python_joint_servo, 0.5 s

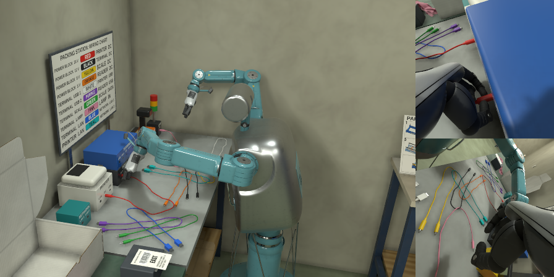R joints 10 122 14 101 -24 68 94, 481 -332 199, 26 0 -97, 0 100 0, 12, tips 17 28 106, 17 66 108, 6 44 74. L joints 114 1 -104 63 75 -97 169, 673 67 23, 44 -17 -88, 13 -96 25, 0, tips 13 -36 105, 19 -58 109, 6 -45 63. Torso joints 144. Base. Camera 3 1690 974, 16 -90 -40, -98 -19 4
right.servo_j([0.173, 2.130, 0.246, 1.761, -0.417, 1.179, 1.648])
right.gripper.move(0.012)
right.move_thumb(0.017, 0.028, 0.106)
right.move_index(0.017, 0.066, 0.108)
right.move_middle(0.006, 0.044, 0.074)
left.servo_j([1.992, 0.024, -1.811, 1.100, 1.314, -1.686, 2.949])
left.gripper.move(0.000)
left.move_thumb(0.013, -0.036, 0.105)
left.move_index(0.019, -0.058, 0.109)
left.move_middle(0.006, -0.045, 0.063)
torso.move(0.144)
base.move(0.000, 0.000, 0.000)

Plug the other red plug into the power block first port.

right.servo_j([0.174, 2.130, 0.246, 1.761, -0.417, 1.180, 1.648])
right.move_index(0.018, 0.067, 0.108)
left.servo_j([2.044, 0.051, -1.765, 1.163, 1.337, -1.753, 2.956])
left.gripper.move(0.011)
left.move_thumb(0.016, -0.029, 0.106)
left.move_index(0.017, -0.067, 0.107)
left.move_middle(0.006, -0.043, 0.070)
